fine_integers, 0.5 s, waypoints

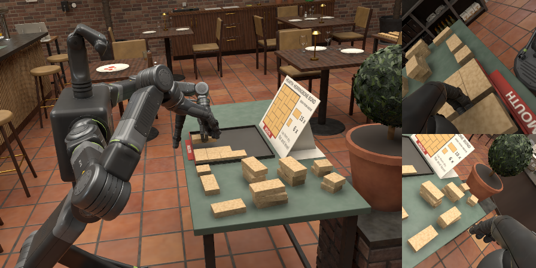R 332 -289 349, 0 0 -100, 94 35 0, 96, tips 15 -12 123, 21 106 124, 4 106 125, -13 107 122, -28 104 102. L 469 345 61, -1 0 -100, 8 100 0, 51, tips 14 -13 125, 23 -79 126, 6 -79 125, -10 -43 56, -22 -42 51. Base. Camera 198 -1231 783, 15 90 -41, 98 -19 -7
33166,-28940,34915,-17949,-25777,-60,9600,1494,-1204,12306,2111,10566,12424,395,10634,12532,-1255,10669,12162,-2815,10436,10223,46883,34538,6064,-1324,-31335,70,5083,1436,-1332,12452,2321,-7915,12558,574,-7915,12545,-983,-4326,5555,-2199,-4167,5061,0,0,0

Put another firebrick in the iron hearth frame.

33162,-28947,34918,-17944,-25773,-85,9600,1492,-1200,12307,2112,10562,12425,393,10631,12533,-1256,10666,12164,-2816,10434,10224,47131,34424,4450,-1195,-31409,-7,3622,1677,-4482,11752,2279,-6366,12342,546,-6269,12122,-997,-4264,5566,-2166,-4168,5059,-1,-14,-2
